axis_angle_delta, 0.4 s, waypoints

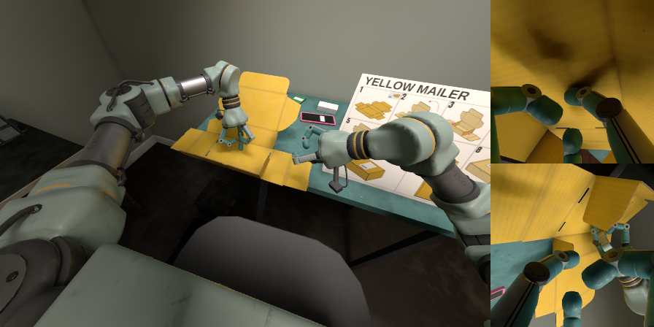R 463 -21 101, 32 68 -66, 1 70 72, 9, tips 0 0 147, 16 9 108, -16 9 108. L 527 175 15, -27 -27 -93, 96 5 -29, 10, tips 0 -1 145, 17 -9 109, -17 -9 108. Base. Head 17 49. Camera 98 24 442, 63 19 -75, 30 -96 0

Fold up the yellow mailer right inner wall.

right position: -4.0 -8.4 -6.4; rotation: 0.92 0.17 -0.37 16.1; gripper: 1.0; thumb: 0.0 0.0 0.0; index: 0.0 0.0 0.0; middle: 0.0 0.0 0.0
left position: -0.1 -0.1 -1.1; rotation: 0.64 -0.20 -0.74 0.4; gripper: 2.6; thumb: 0.0 2.7 1.1; index: 0.0 0.0 0.0; middle: 0.0 0.0 0.0
base: 0.0 0.0 0.0
